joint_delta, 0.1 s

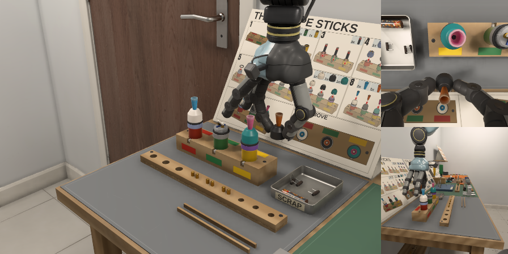R joints 7 45 25 96 -25 44 -64, 757 130 85, 1 0 -100, -6 100 0, 26, tips 0 -26 175, 30 114 165, 0 23 177, -30 114 165. Torso joints 499. Camera 145 -393 448, 54 73 -42, 79 -61 -3

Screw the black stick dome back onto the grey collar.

R483455501533528510558485t500508497i500492505m500487496r500492505
